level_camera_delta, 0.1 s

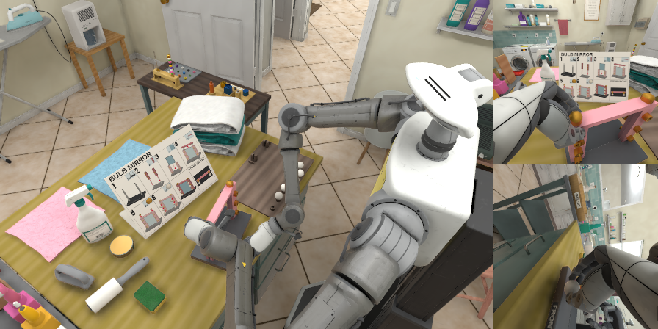R -20 1057 585, -62 74 26, -51 -13 -85, 23, tips 15 29 134, 25 68 135, 7 69 135, -11 47 60. L -136 909 584, 20 83 51, 93 0 -37, 24, tips 15 -30 134, 25 -70 135, 5 -70 135, -11 -47 60. Base. Camera 1120, 0 72 69, 100 1 0

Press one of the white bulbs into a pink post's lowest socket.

R487502478514490509484t503541482i497479491m498481491r500500500 L500500499500500500485t501460482i497524491m500522490r500501500 B500500500
